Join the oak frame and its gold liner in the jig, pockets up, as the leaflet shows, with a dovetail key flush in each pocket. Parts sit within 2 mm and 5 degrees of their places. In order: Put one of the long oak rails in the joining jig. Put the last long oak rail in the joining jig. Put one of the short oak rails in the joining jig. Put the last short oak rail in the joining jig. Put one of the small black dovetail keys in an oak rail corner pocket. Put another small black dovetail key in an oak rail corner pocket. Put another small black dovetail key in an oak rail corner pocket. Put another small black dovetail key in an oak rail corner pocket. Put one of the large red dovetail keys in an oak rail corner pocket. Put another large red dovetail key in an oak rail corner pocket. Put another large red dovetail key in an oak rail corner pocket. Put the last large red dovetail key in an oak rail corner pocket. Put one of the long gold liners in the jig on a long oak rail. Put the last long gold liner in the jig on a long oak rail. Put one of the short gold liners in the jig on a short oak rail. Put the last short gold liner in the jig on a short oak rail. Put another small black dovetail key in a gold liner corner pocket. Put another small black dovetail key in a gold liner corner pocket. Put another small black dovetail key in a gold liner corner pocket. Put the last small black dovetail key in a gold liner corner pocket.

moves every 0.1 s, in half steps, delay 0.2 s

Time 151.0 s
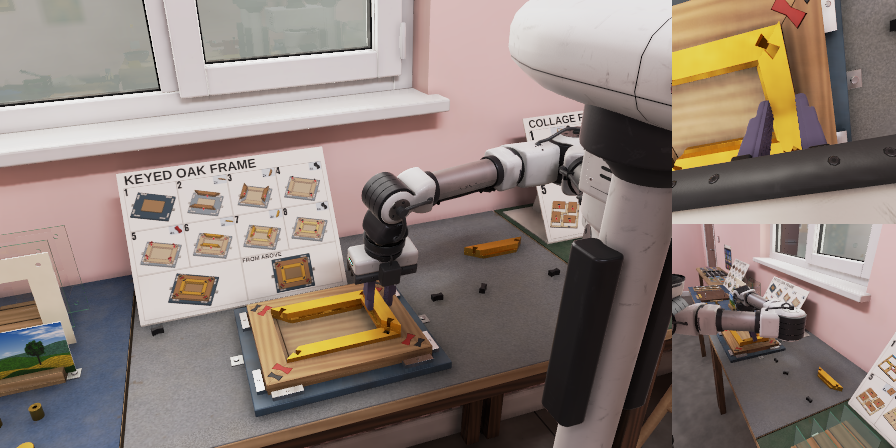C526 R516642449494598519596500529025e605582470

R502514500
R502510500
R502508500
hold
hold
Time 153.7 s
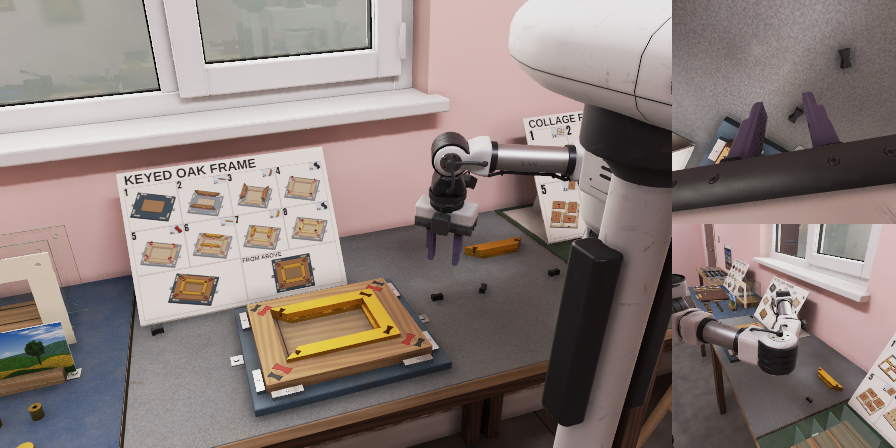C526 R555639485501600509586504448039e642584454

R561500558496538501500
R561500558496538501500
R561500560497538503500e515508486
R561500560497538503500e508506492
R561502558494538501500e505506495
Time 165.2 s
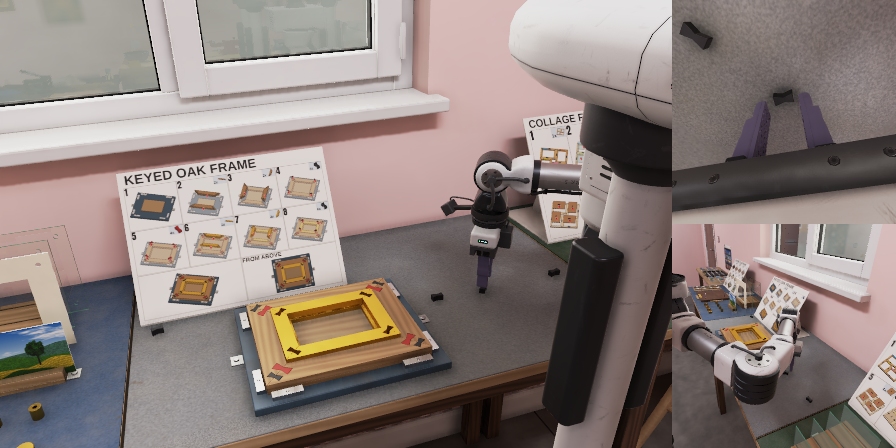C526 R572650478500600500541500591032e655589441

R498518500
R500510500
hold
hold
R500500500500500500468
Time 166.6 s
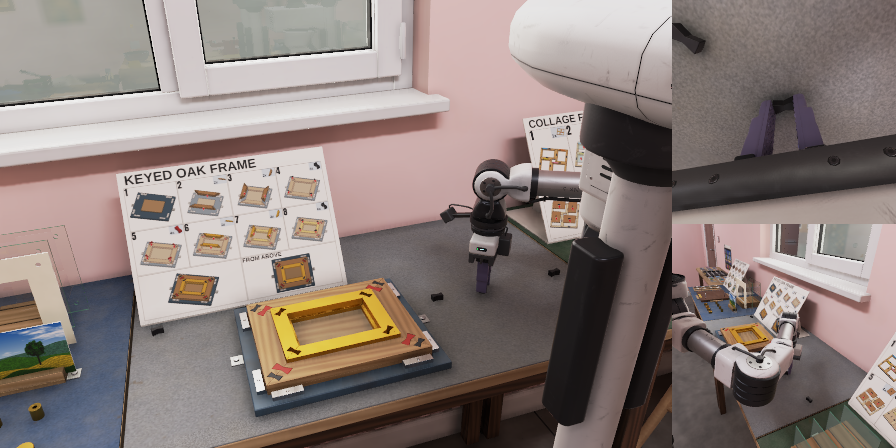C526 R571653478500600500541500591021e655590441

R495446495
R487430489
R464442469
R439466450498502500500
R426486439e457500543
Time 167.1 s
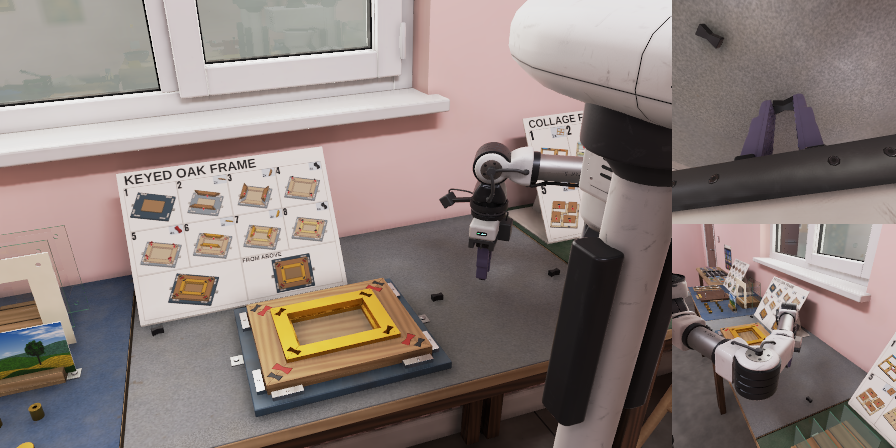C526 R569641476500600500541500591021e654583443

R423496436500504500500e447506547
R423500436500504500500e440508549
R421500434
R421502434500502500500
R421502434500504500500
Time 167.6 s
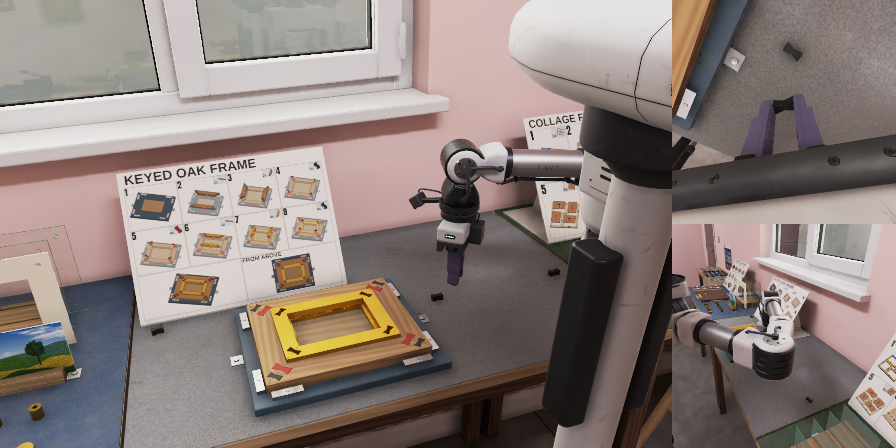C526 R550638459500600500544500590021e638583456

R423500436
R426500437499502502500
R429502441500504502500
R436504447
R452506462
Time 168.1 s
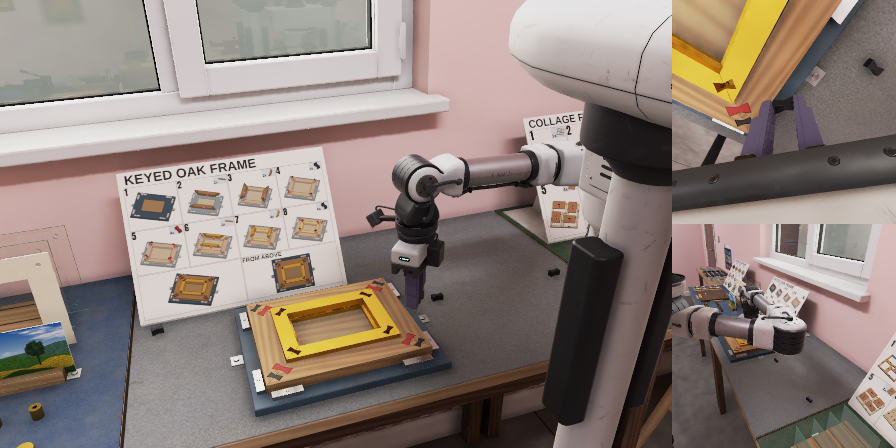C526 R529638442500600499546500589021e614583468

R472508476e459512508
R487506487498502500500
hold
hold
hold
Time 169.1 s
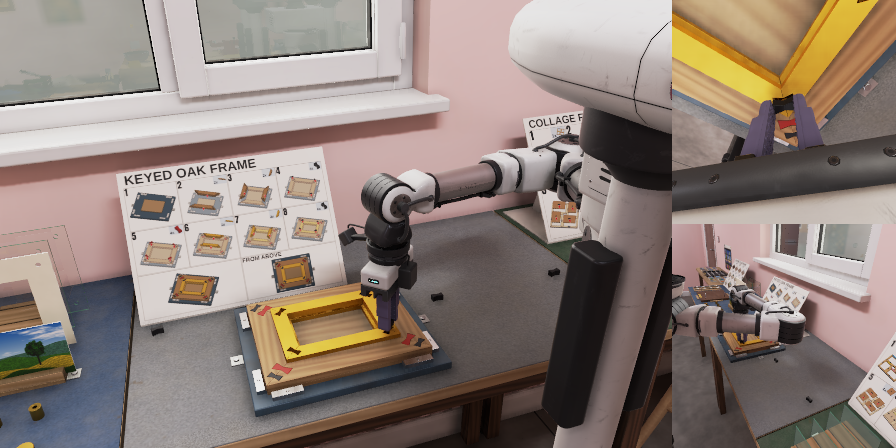C526 R520642434499600500547501588021e604586470

R500508500
R500506500
hold
hold
hold
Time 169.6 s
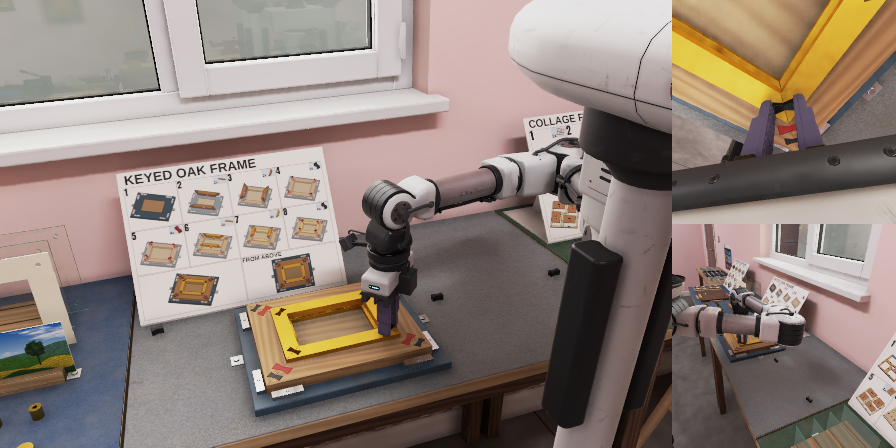C526 R520644434499600499547501588021e604586470

R500500500500500500510
R500500500500500500506
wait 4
R500496500
R500490500
R500490500500500500486
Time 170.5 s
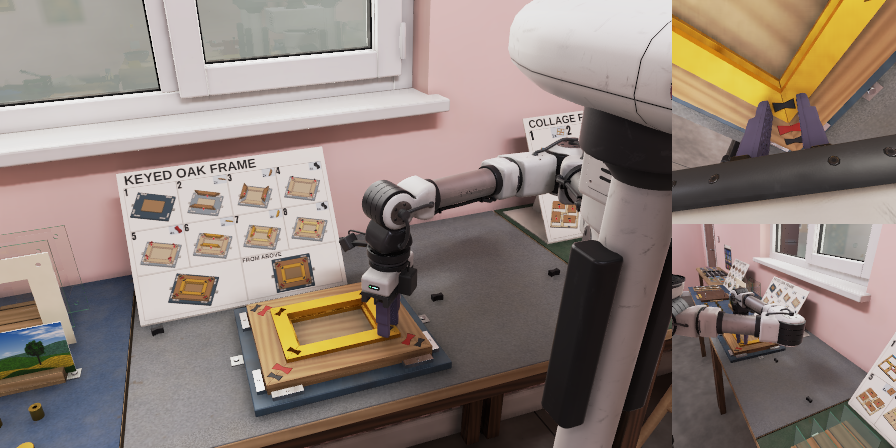C526 R520644434499600499547501588027e604586470

hold
hold
hold
hold
hold
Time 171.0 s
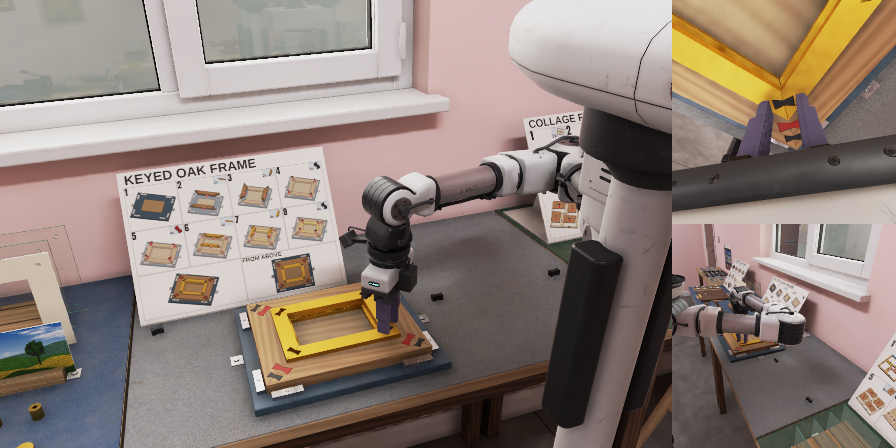C526 R520642434499600500547501588013e604586470

R500502500
R500508500
R500512500
R500512500
R500508500
hold
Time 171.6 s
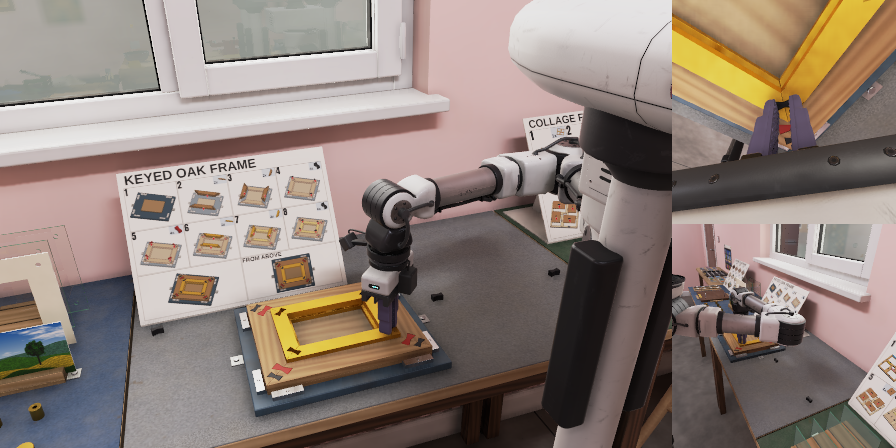C526 R520644434499600499547501588013e604587470

hold
R505494503
R514480507500502500519
R538472522500508500500
R562474537500514500500
R577484548500516500500
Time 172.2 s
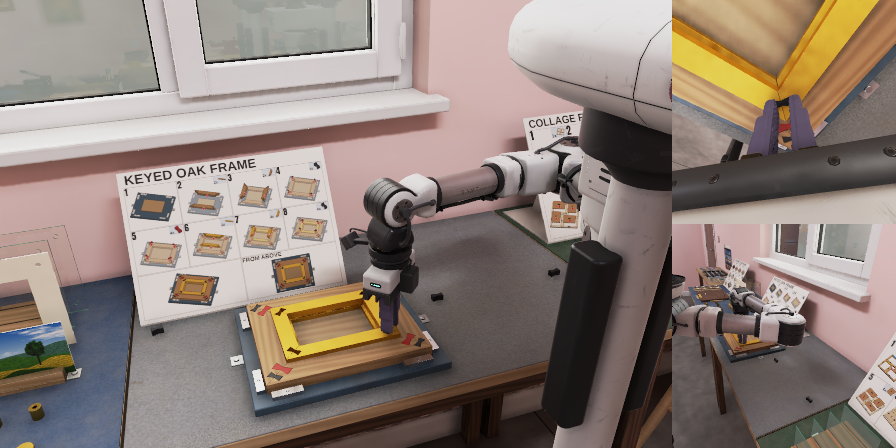C526 R522642435499600500548501588013e609584469

R584494550500518498500e605500459
R586498552500518498500e606504451
R588500553500518500500e603500441
R591500555500518500500e596502435
R589500555500520498500
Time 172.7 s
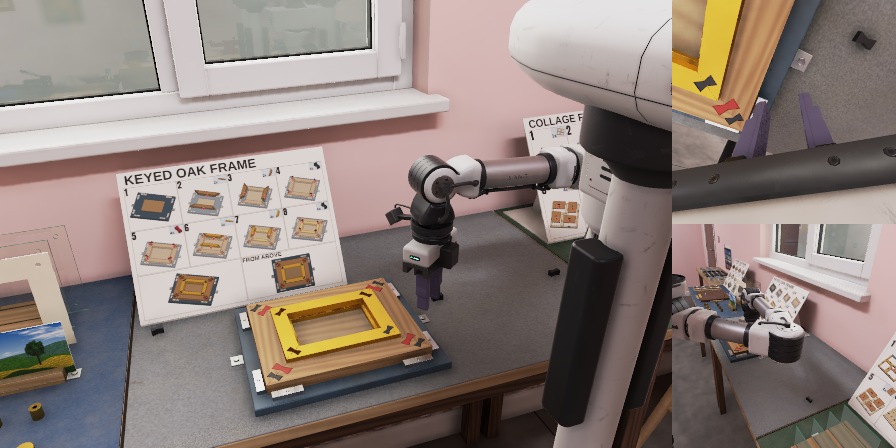C526 R543639449499600499561501579032e637584457

R588502553500520498500
R588502553500518498500
R590500553502518500500
R589498555502518500500
R589498555500518500500e540504443
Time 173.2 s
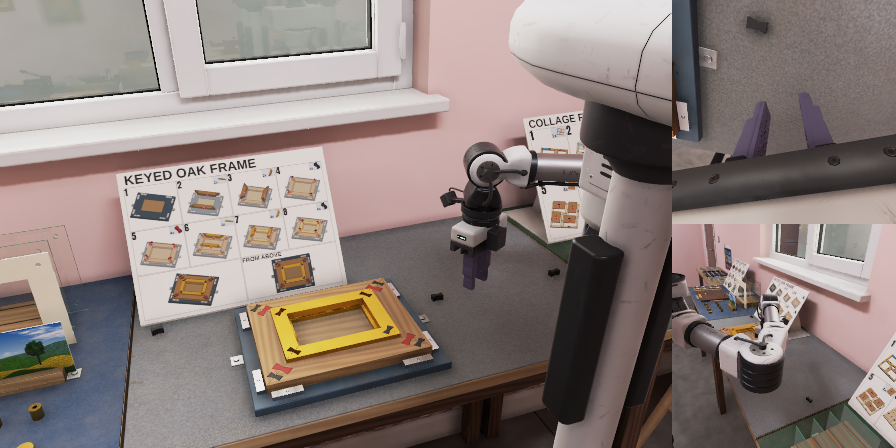C526 R567639463499600499574501567032e657583438

R589500555500520498500
R588500553500520498500
R588500553500518500500
R588504553502518500500
R586510554502518500500
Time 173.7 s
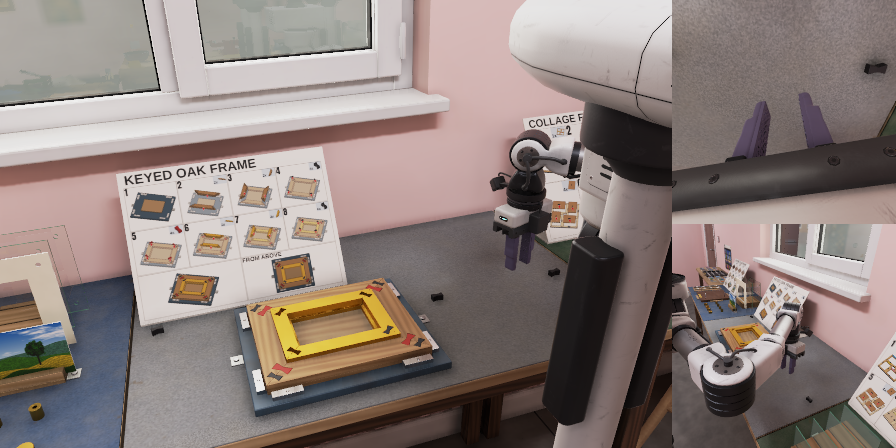C526 R591639478499600499585501553032e667583424

R577526548500516498500
R562542539500514498500
R538544522
R514536509
R503520503502500500500
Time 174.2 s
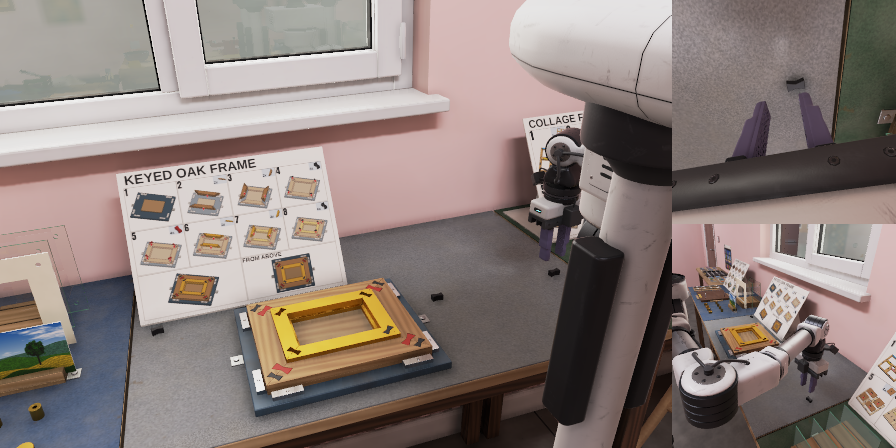C526 R612646490500600499592501540032e669586420

hold
hold
hold
R498508500
R498516500
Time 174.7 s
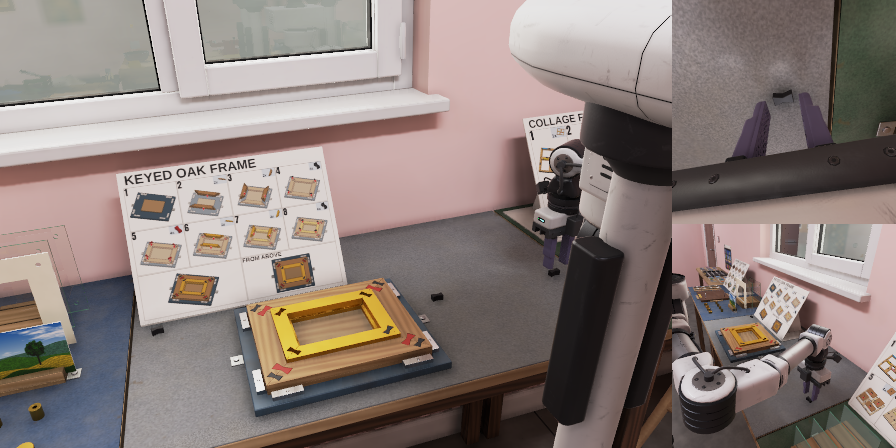C526 R612649491500600499592500540032e669587419

R498520500500502500500e498518500
R500518500
R500510498
hold
R500500500
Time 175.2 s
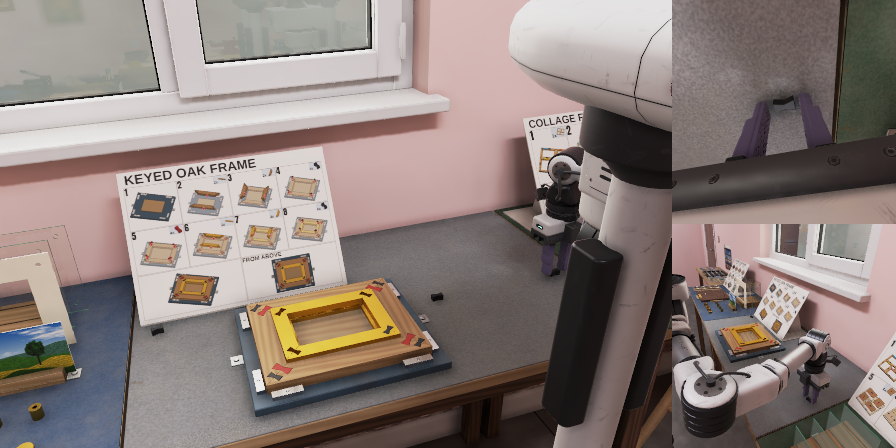C526 R612653491500600499592500539032e669590419

R500500500500500500468
hold
R500500500
hold
hold
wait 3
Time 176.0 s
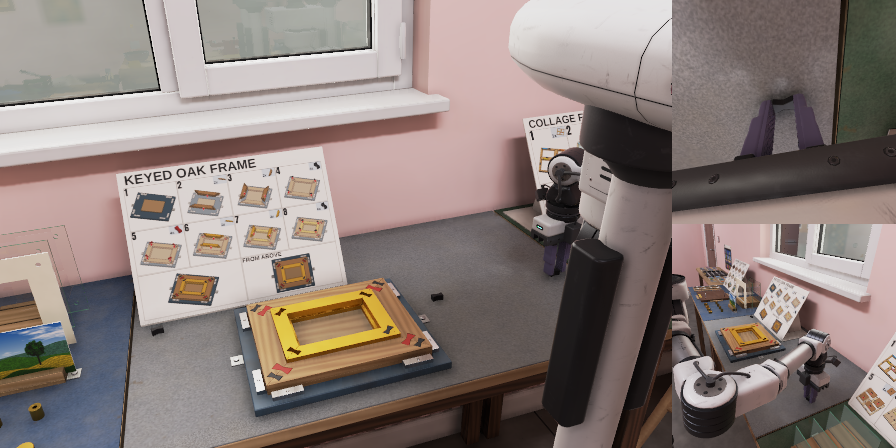C526 R612653491500600499592500539021e669590419

R500486500
R498468500
R491442498
R480428494500504500500
R452444487500512500500
R423470477498520500500
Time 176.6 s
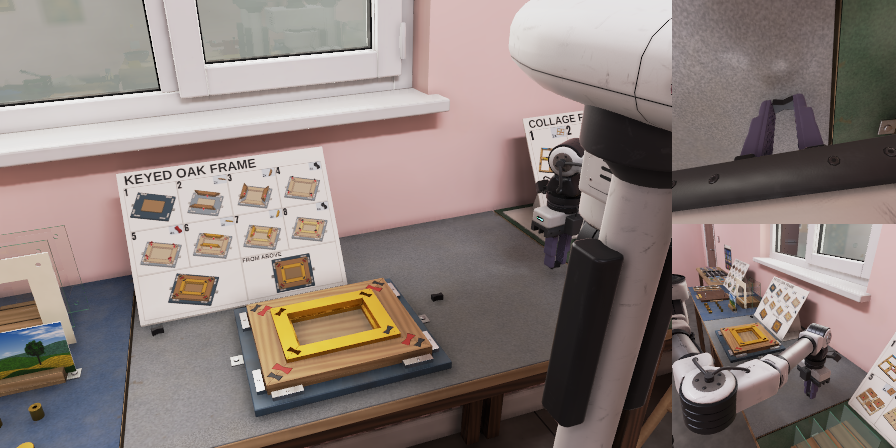C526 R611644490500600500592500538021e669584420

R408488474498524500500
R403496473500524500500e467506553
R401500472500526500500
R399502470500526500500
R397500471500526500500
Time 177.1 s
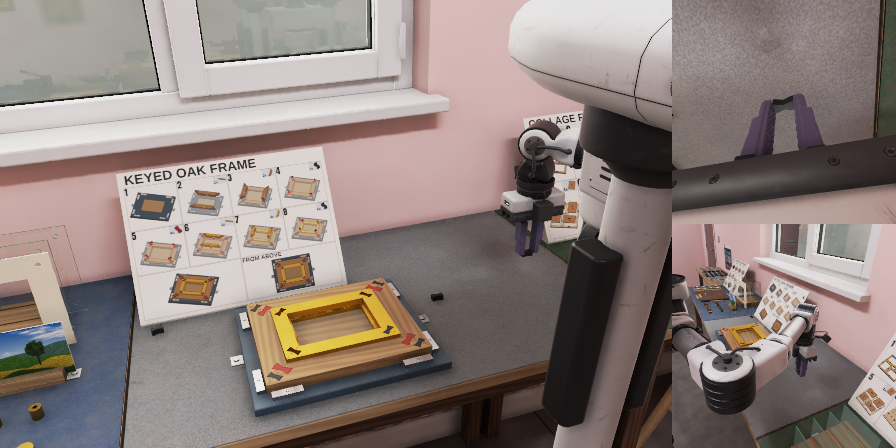C526 R589638484500600499598500520021e662583433

R395500471500526502500
R397500471500526502500
R397500471500528500500e432510563
R397500471500528500500e424510563
R395502471500526502500
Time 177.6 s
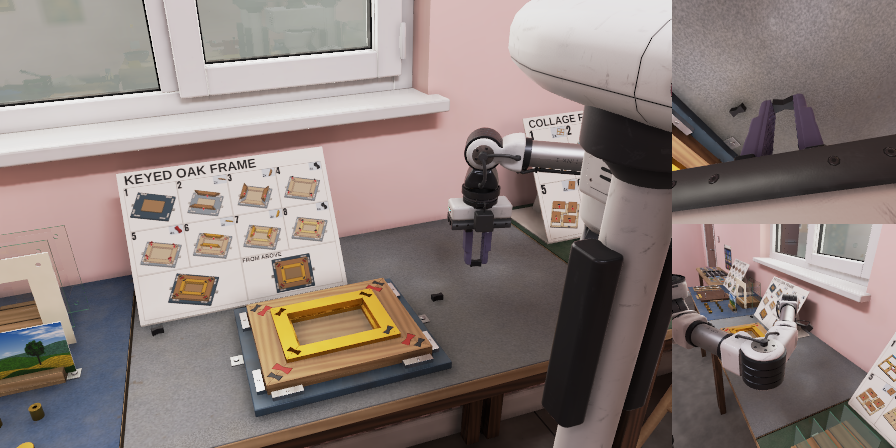C526 R561638476500600500600500495021e646583450

R397502471500526502500
R397498473500526500500
R399498472500526500500
R403500473500524502500
R410502476500524502500
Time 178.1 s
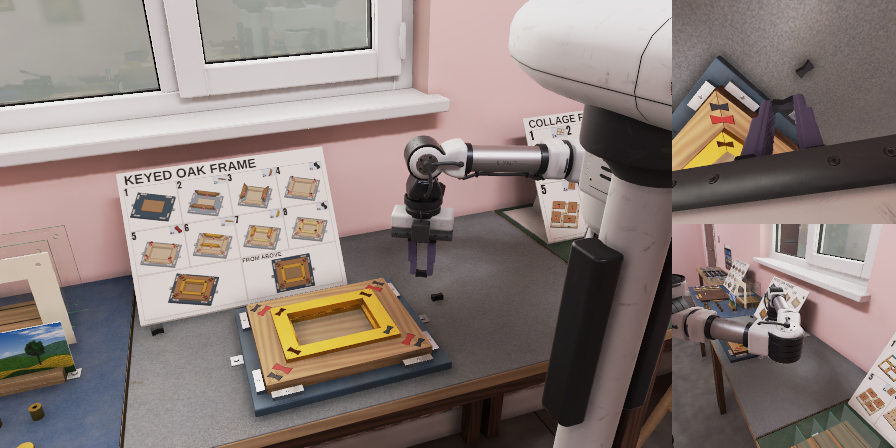C526 R534638469501600499596499471021e622583465

R419504478500522500500
R438506481500516500500e440510514
R460508489500508502500
R483506496500504502500
hold
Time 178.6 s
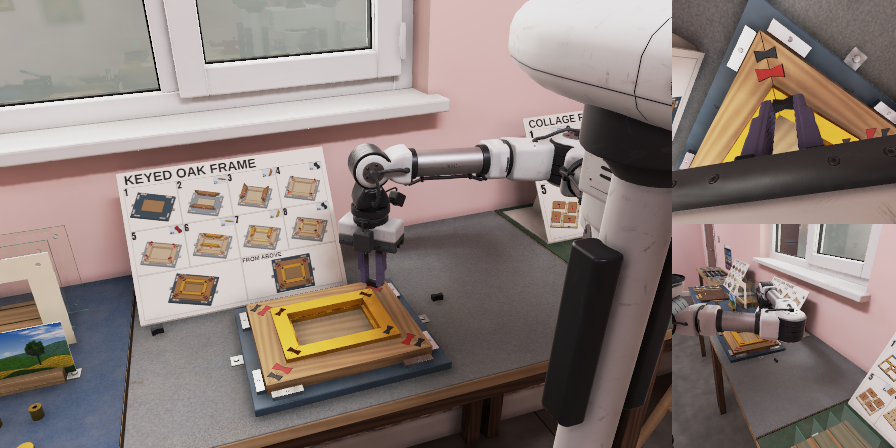C526 R513639463501600499589499454021e603584471

hold
R500510498498500500500
R500518498
R500518500
R500512500
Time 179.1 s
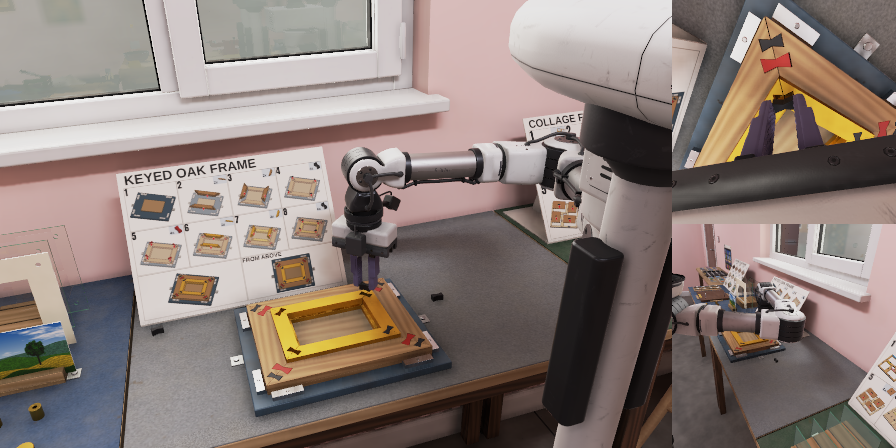C526 R512641462500600499588499452021e602585471

R500510500
R500510500
hold
hold
hold
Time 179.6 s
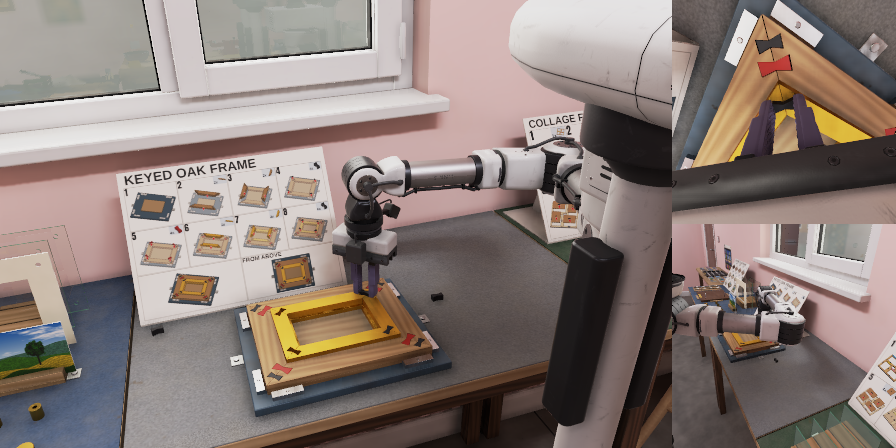C526 R512644462500600499588499453021e603587470

R500500500500500500510
R500500500500500500506
hold
hold
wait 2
R500496500
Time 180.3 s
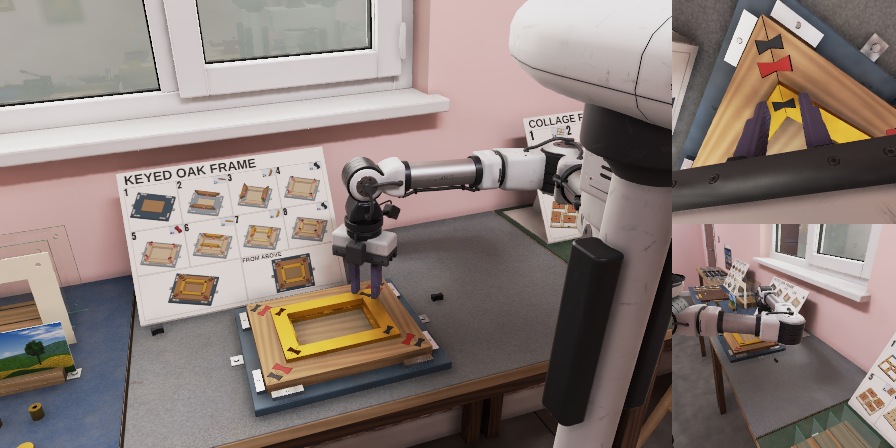C526 R512644462500600499588499453027e603587470

R500490500
R500490500500500500486
hold
hold
hold
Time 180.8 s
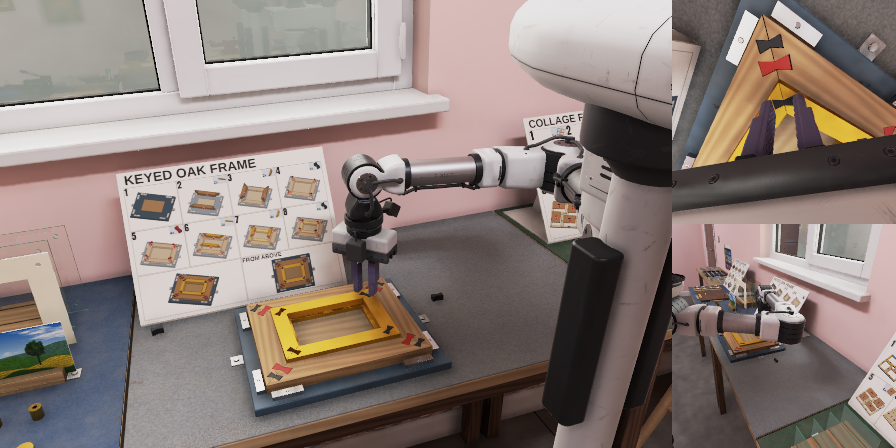C526 R512643462500600499588499453013e603586470

R500504500
R500508500
R500510500
R500510500
R500508500
hold
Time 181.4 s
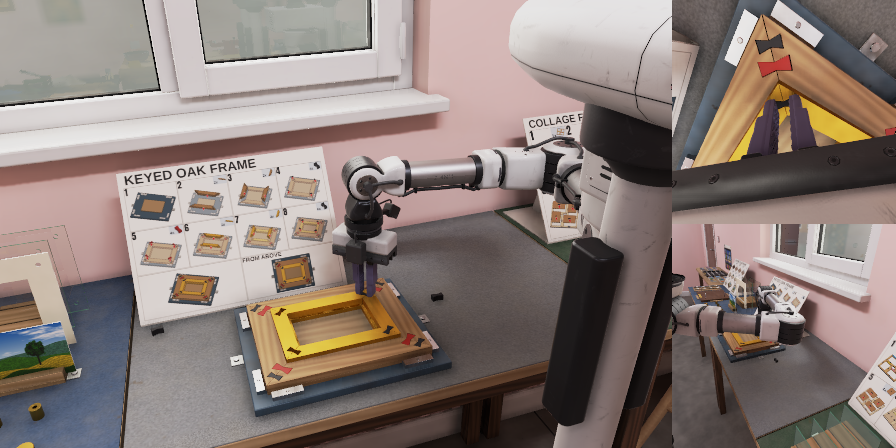C526 R512644462500600499588499453013e603587470

R500506500
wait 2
R502492501500498500500
R509480502500494500519
R526472506500484500500
R543474510500474500500
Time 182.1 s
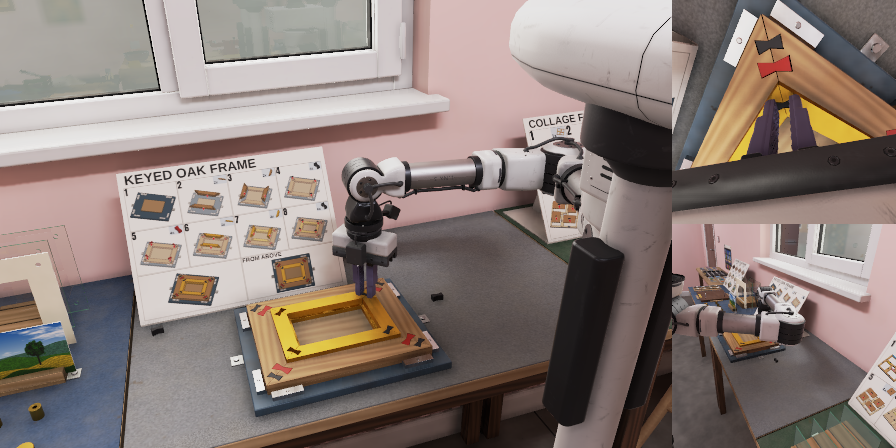C526 R512643462500600499589499454013e603586470

R550484513500470500500
R555494514500468500500
R557498514500466500500
R558500513500464498500
R559500515500464498500
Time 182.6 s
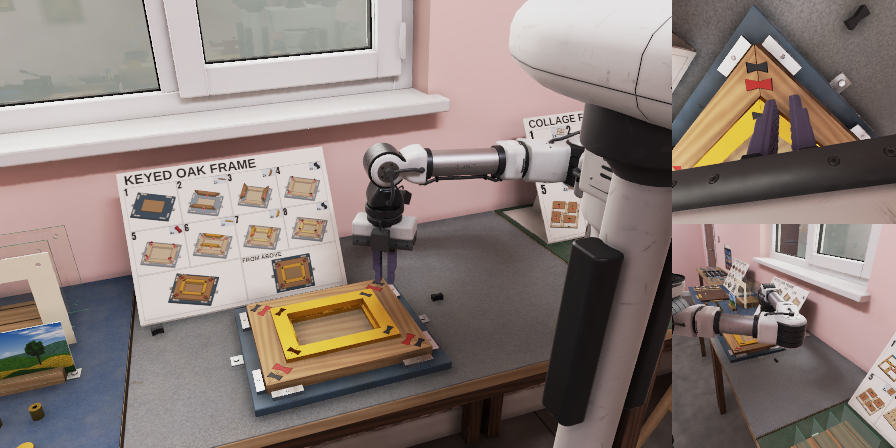C526 R524639465500600499597500477014e617583467

R557500516500466500500
R557504516500466500500e553510473
R557510516500466500500e553510473
R553528514500468500500e547514473
R546544512500472500500
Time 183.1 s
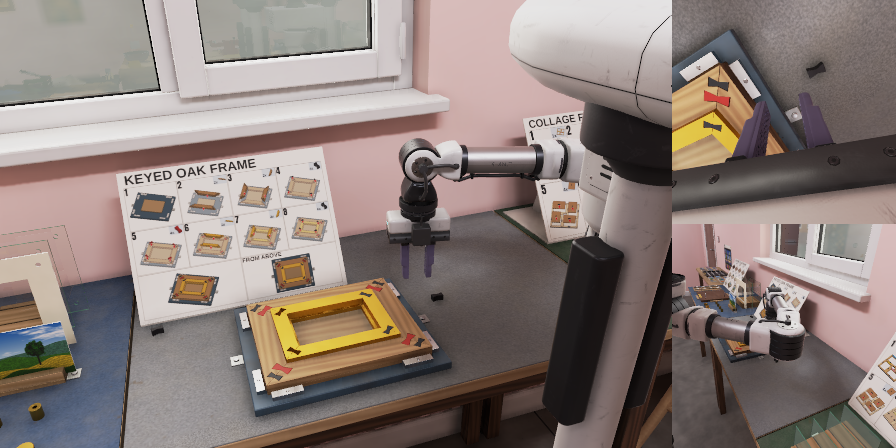C526 R540639469500600499599500510032e632584460

R526542506500484500500
R511536502
R502520501
hold
hold
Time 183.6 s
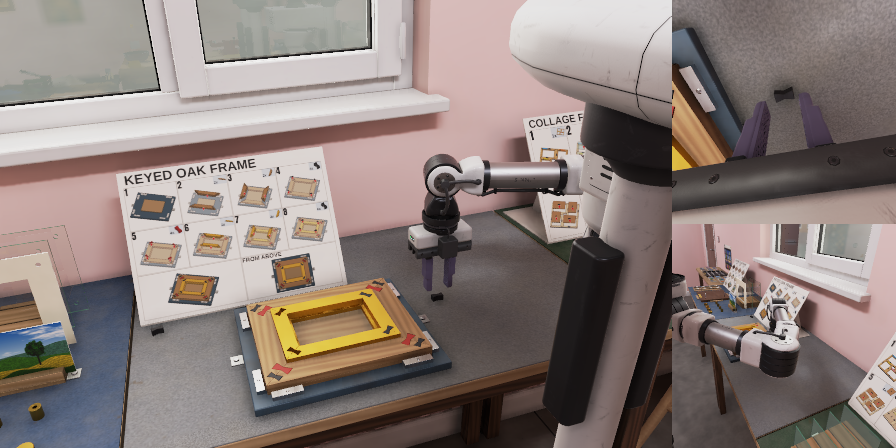C526 R547649471500600499597500526032e638588456

hold
R498508500500498500500
R498516500
R500520498
R500518500
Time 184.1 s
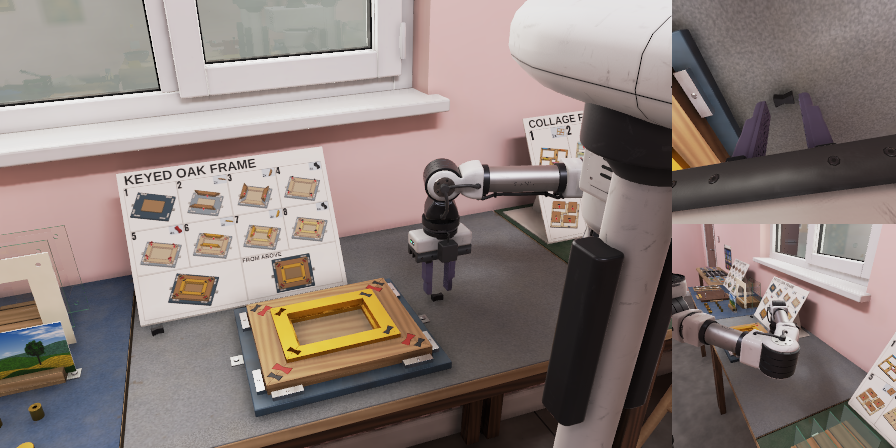C526 R547651471500600499596500527032e637589456

R500510500
hold
hold
R500500500500500498468
hold
hold
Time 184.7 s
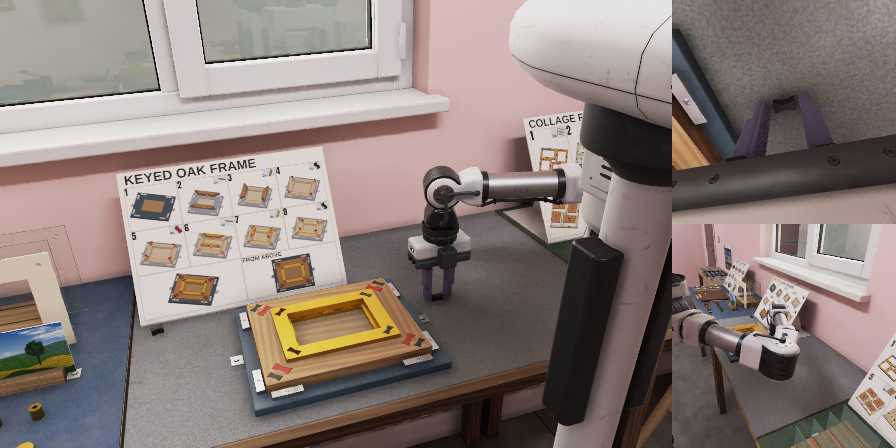C526 R547653471500600499596500527032e637590456

hold
hold
hold
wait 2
R500484500
R498466499
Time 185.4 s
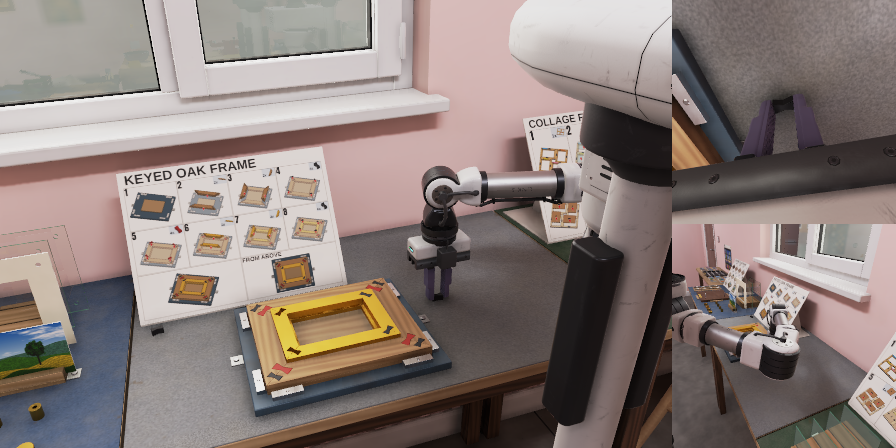C526 R547653471501600499596500527021e637590456

R492442494500502500500
R482430486500506500500
R458444469500514500500
R433470452500520500500
R421490442500524500500e423500538
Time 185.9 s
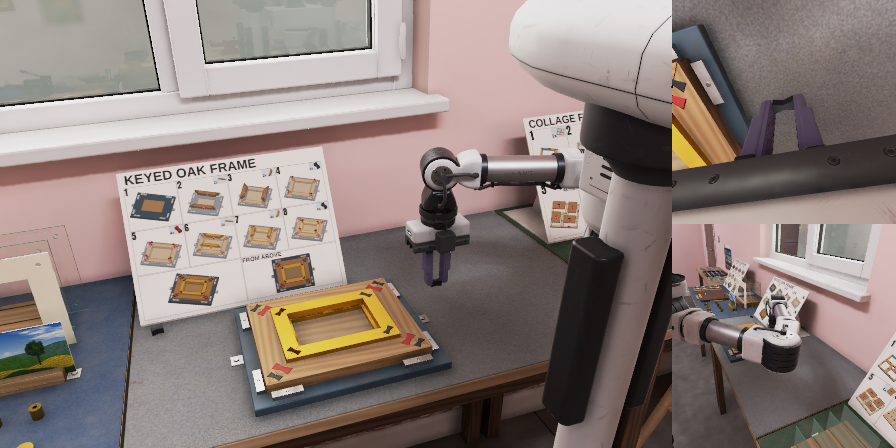C526 R545640469500600499597500523021e633583459

R418498439500526500500e414508536
R414500438500528500500
R411500436500530502500
R411502434499530502500
R411500436499528502500
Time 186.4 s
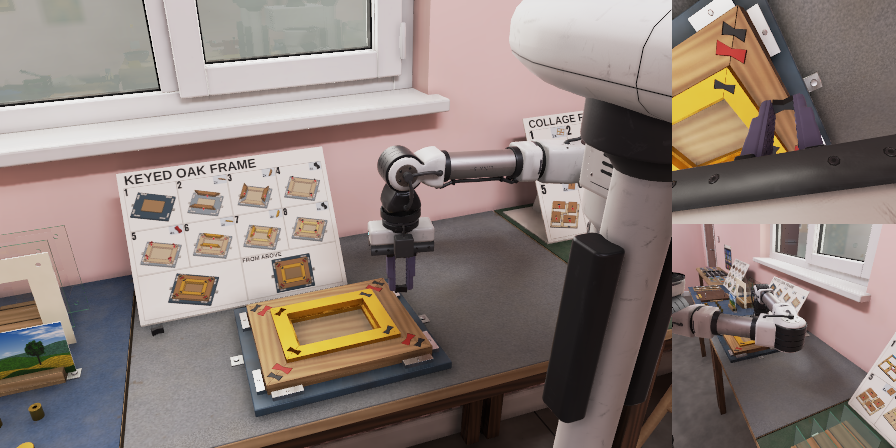C526 R523638453501600499600499500021e609583469

R411500436500528500500
R413500436500530500500
R416500437500528500500
R418500439500526502500
R421502442500526502500
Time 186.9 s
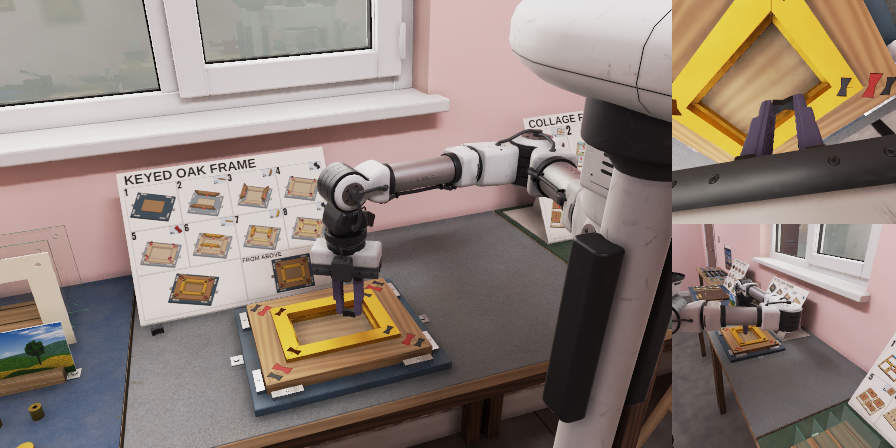C526 R499638436501600499596499472021e580582472

R429504449499524502500e418512482
R448506463498518500500
R468508477500510500500
R485506487500504502500
hold
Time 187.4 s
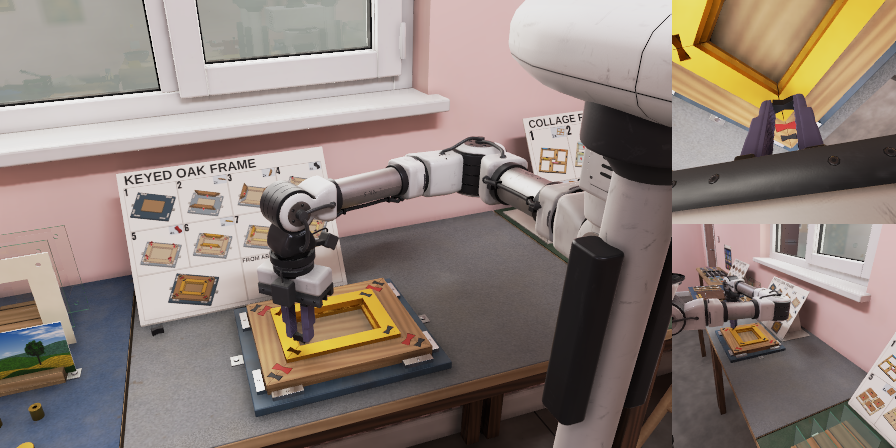C526 R482639423501600499589498454021e560584468

R500500500
hold
hold
R500508500
R500516502500500498500
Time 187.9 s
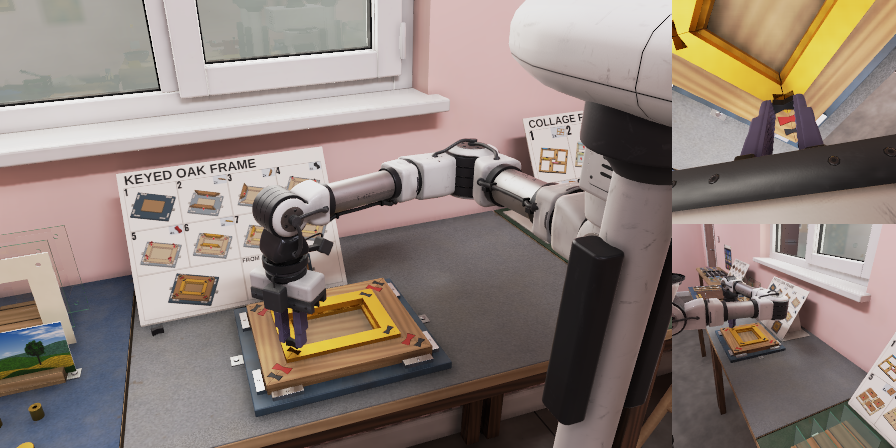C526 R480640422500600499588499453021e560584468

R500518502
R500512500
R500510498
R500512498
hold
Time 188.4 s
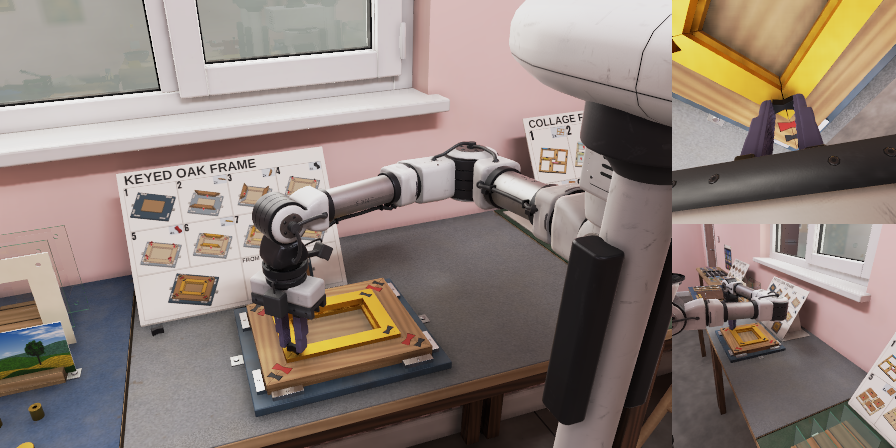C526 R480643422501600499588499453021e560585468

R500512500
hold
hold
R500502500
R500494500
R500486500
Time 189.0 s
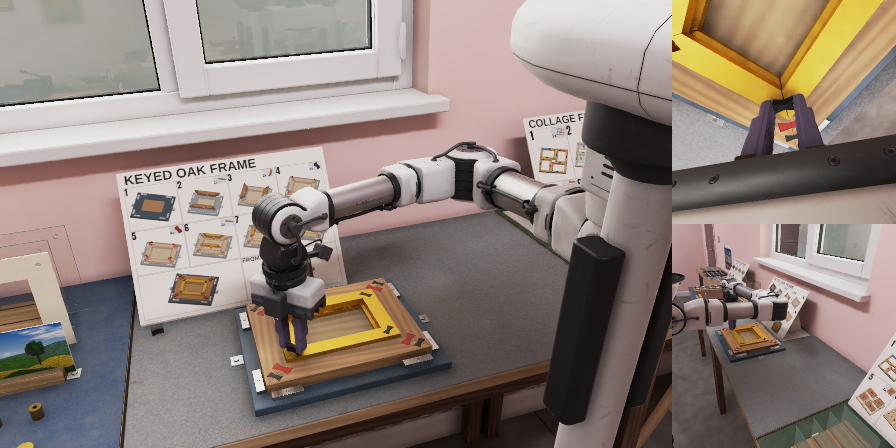C526 R480643422501600499588499453021e559585468

R502480500
R500486500
hold
R500500500
hold
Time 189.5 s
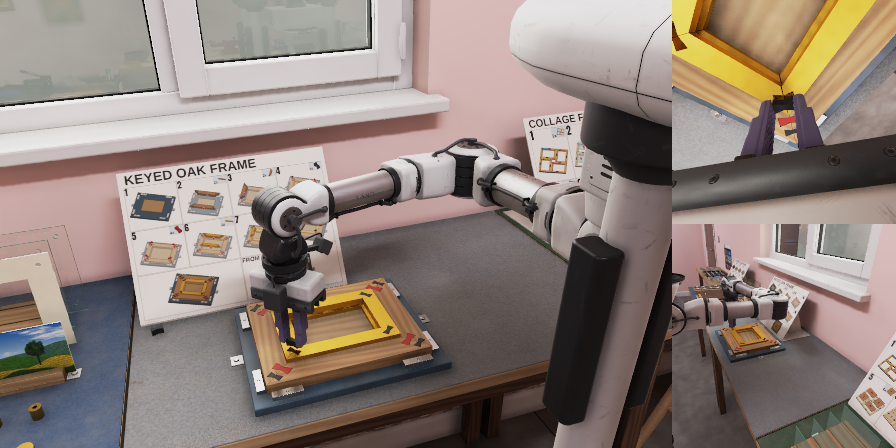C526 R480640422501600499588499453021e559584468

hold
R500508500500502502500
R500516498
R500518498
R500514500
R500510500
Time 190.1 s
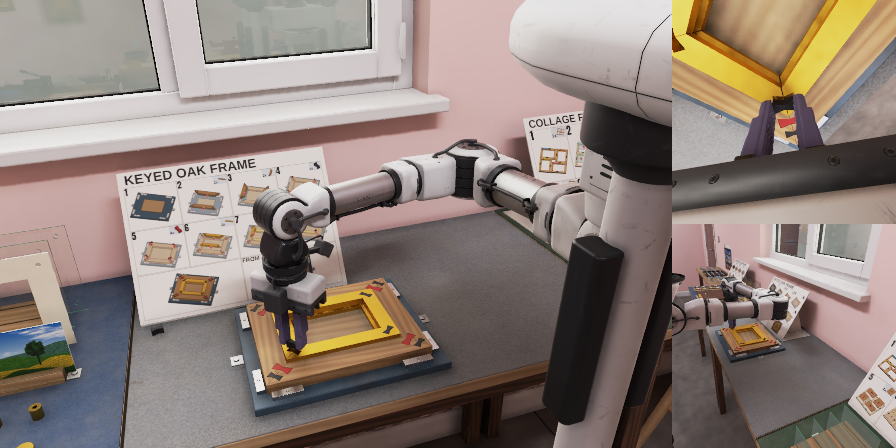C526 R480642422500600499588499452021e560585468

R500508500
R500506500
hold
hold
hold
